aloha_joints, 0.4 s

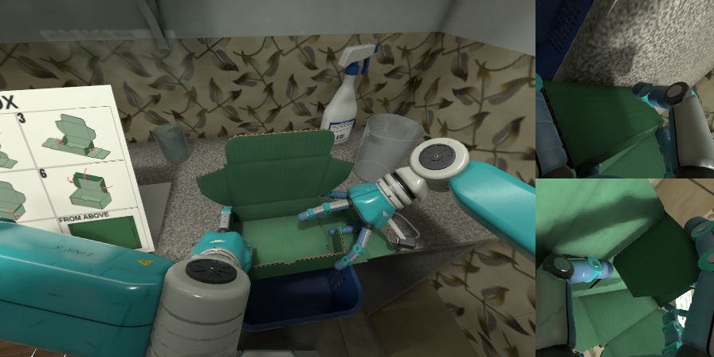R joints 13 16 -20 81 64 -80 -82, 372 -116 26, -9 70 -70, -8 70 71, 83, tips 0 -24 118, 72 0 121, 0 73 124, -63 0 122. L joints 37 18 -92 103 -5 -95 10, 334 77 36, 66 11 -74, -4 99 11, 24, tips 0 20 123, 96 0 108, 0 -18 127, -58 0 123. Torso joints 647. Base. Head 0 45. Camera 156 1 384, 71 0 -71, 0 -100 0
[0.647, 0.318, -1.609, 1.792, -0.088, -1.663, 0.178, 0.19, 0.000, 0.020, 0.123, 0.096, 0.000, 0.108, 0.000, -0.018, 0.127, -0.058, 0.000, 0.123, 0.219, 0.280, -0.344, 1.422, 1.119, -1.390, -1.432, 0.66, 0.000, -0.024, 0.118, 0.072, 0.000, 0.121, 0.000, 0.073, 0.124, -0.063, 0.000, 0.122, 0.647, 0.000, 0.000, 0.000, 0.001, 0.784]

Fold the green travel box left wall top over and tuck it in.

[0.641, 0.312, -1.614, 1.757, -0.087, -1.634, 0.177, 0.05, 0.000, 0.020, 0.123, 0.097, 0.000, 0.108, 0.000, -0.005, 0.122, -0.064, 0.000, 0.122, 0.218, 0.281, -0.342, 1.406, 1.123, -1.390, -1.444, 0.72, 0.000, -0.031, 0.121, 0.061, 0.000, 0.124, 0.000, 0.073, 0.123, -0.050, 0.000, 0.124, 0.647, 0.000, 0.000, 0.000, 0.001, 0.784]
